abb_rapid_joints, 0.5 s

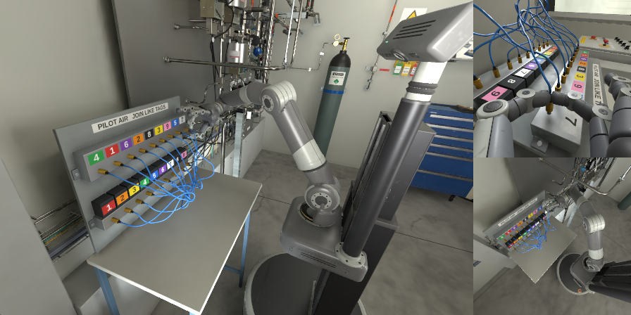R joints -1 31 -35 84 -48 -138 110, 643 24 1032, 14 93 -33, -3 34 94, 0, tips 0 -15 159, 30 95 176, 0 7 161, -30 95 176. Torso joints 511. Camera 97 750 1353, 36 -82 -45, -90 -43 6
MoveAbsJ [-1.2,30.7,-35.3,83.6,-47.7,-138.0,110.0], vmax, fine, tool0;
g_MoveTo 0.0;
Set_thumb [0.0,-14.7,158.7];
Set_index [30.3,94.6,175.9];
Set_middle [0.0,7.0,161.1];
Set_ring [-30.3,95.1,175.9];
Set_torso [511.0];

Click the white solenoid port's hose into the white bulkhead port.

MoveAbsJ [-0.1,31.8,-34.5,81.6,-47.1,-137.9,110.7], vmax, fine, tool0;
Set_thumb [0.0,2.3,147.7];
Set_index [30.3,95.6,175.9];
Set_middle [0.0,-19.0,141.1];
Set_ring [-30.3,96.1,175.9];
